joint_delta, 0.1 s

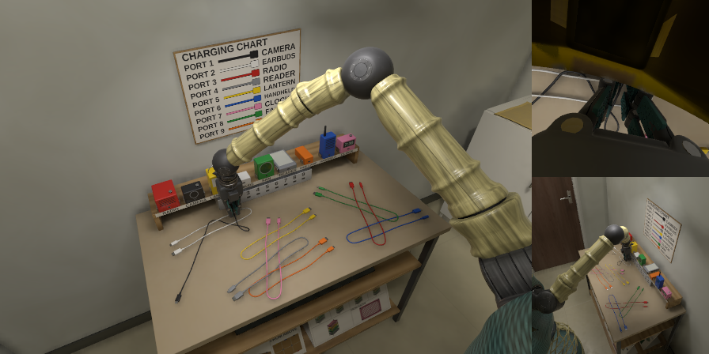R joints 135 36 5 88 -46 -46 64, 793 -540 35, 6 -8 -99, -82 -57 0, 15. Torso joints 479. Base. Camera 477 211 852, 18 -74 -64, -98 -19 -5

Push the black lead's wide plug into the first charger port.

R496502503492502497495485 B500500500
